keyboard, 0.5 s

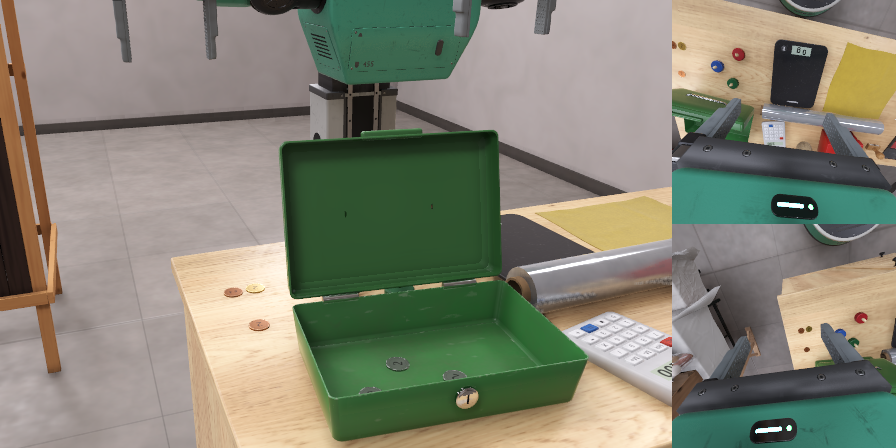R -212 97 843, 0 100 0, 94 0 33, 94. L 213 63 847, 0 100 0, 93 0 36, 110. Camera 383, 0 37 93, 100 -1 0

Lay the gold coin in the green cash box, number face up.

R> d30 f57 s27 e18 x23
